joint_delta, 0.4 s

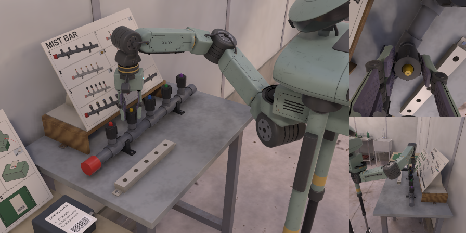R joints 33 110 -72 99 -67 103 -49, 662 163 119, 0 0 -100, -86 -51 0, 35. Torso joints 577. Base. Camera -69 1019 798, 47 -71 -53, -83 -55 0

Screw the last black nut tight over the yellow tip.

R516548464499539455963494 T499 B500500500
